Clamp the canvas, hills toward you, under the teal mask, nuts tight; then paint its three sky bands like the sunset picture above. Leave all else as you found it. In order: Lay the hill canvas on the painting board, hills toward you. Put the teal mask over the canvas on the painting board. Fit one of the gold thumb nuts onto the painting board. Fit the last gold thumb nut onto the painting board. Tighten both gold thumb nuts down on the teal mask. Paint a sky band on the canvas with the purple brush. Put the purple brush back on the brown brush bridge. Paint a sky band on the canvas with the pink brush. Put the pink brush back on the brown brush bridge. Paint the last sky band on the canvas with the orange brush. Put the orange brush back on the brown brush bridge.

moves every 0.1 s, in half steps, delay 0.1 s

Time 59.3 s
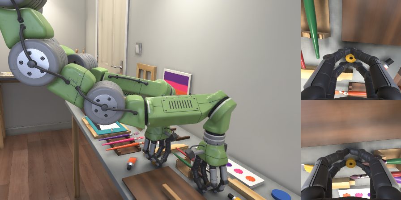C514 R550601393500600500456500590000t519491643i518505642m482519646r482481646e473535381 L512600426500600500417500444000t519502645i518497646m482498645r482503645e438522445

Lm500513493r500486493
hold
hold
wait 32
R500492496 L496484502
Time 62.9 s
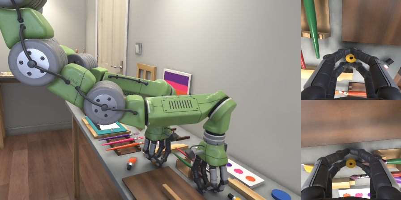C514 R550601393500600500456500590000t519491643i518505642m482519646r482481646e473535381 L512600426500600500417500444000t520503645i518496646m482498645r482503645e438522445

R503482489 L496458502
R506468485 L496434502
R506452485 L496420500
R503438489 L496420500
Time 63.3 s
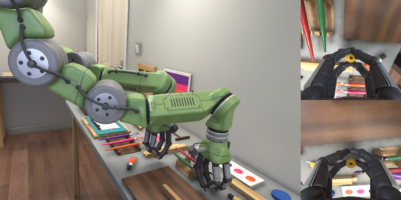C514 R551596391500600500456500590000t519491643i518505642m482519646r482481646e474534380 L512591426501600499417500444000t520503645i518497646m482498645r482503645e437521446

R501428493 L497430499
R498430496 L496452502
R499438498500500500500 L496476502
R498456501 L496492502
